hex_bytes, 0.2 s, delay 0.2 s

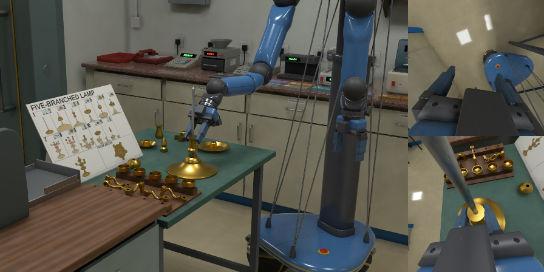R -29 550 1834, -37 67 -65, -87 -1 49, 37. L 500 567 1743, 0 100 0, -50 0 87, 94. Base. Camera 673, 1 28 96, 100 -2 0

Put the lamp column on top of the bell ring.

7DF802825800800800565800800800800800800000800800800
